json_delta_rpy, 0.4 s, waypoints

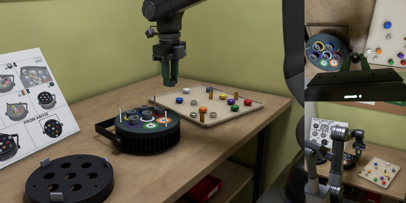R 525 -31 151, 0 -1 -100, 0 -100 1, 29. Base. Camera -49 677 414, 64 -69 -34, -74 -67 -4

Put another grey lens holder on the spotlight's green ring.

{"arm": {"position": {"x": -53.4, "y": 149.3, "z": -2.9}, "rotation": {"roll": 0.4, "pitch": 0.1, "yaw": 0.0}, "grip": 0.00}, "base": {"forward": 0.0, "left": 0.2, "turn_left": 0.0}}
